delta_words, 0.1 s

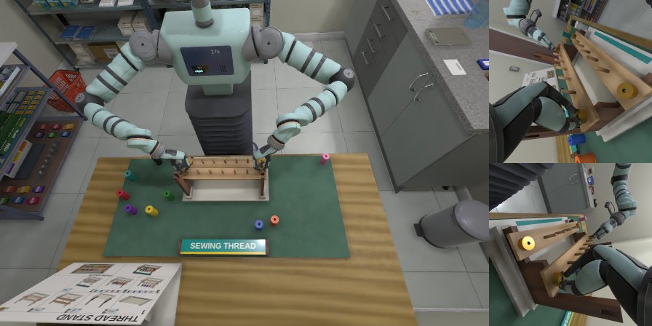R -280 768 389, 10 91 -41, 98 -3 18, 2, tips 11 29 104, 13 49 105, 5 37 62. L 28 769 387, 5 91 -42, 98 4 19, 2, tips 11 -29 104, 13 -51 106, 5 -37 62. Base. Camera 913, -5 88 48, 100 5 0

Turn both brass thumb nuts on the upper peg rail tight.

R right 2 down 3 cw 24 close 1t504501500i499501500m500499499 L right 2 down 4 near 3 cw 24 close 1t504500500i500501500m500500500 B500500500
